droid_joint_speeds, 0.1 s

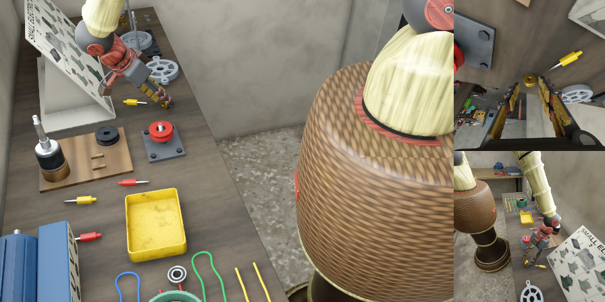R joints 24 53 27 69 -42 51 142, 531 -379 43, -37 -40 -84, 73 -69 0, 45. Torso joints 352. Camera 309 561 699, 4 -74 -67, -100 -4 -1

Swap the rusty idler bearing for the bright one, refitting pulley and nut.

[0.00, 0.03, 0.01, -0.02, -0.01, -0.01, 0.02, 0.68, 0.000]
